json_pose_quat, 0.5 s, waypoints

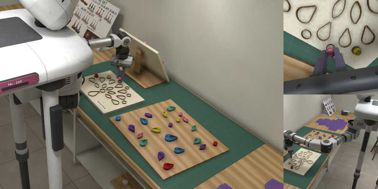R 753 301 854, 0 0 -100, -67 74 0, 18. Base. Camera -296 -977 1843, 58 60 -55, 77 -63 11
{"arm": {"position": [0.753, 0.301, 0.854], "rotation": [0.001, -0.360, 0.933, -0.001], "gripper": 0.018}, "base": [0.000, 0.000, 0.000]}

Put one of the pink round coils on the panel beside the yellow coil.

{"arm": {"position": [0.753, 0.301, 0.844], "gripper": 0.014}}
